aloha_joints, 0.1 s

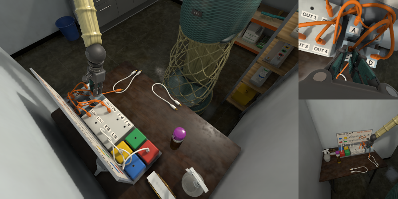R joints 124 22 23 106 83 30 -95, 806 -212 116, 37 -5 -93, -9 -100 1, 15. Torso joints 661. Base. Camera 951 336 801, -36 -35 -86, -65 76 -4
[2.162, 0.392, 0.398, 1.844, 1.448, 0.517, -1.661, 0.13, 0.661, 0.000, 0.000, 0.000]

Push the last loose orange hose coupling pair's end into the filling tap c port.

[2.130, 0.428, 0.466, 1.764, 1.773, 0.624, -1.999, 0.07, 0.661, 0.000, 0.000, 0.001]
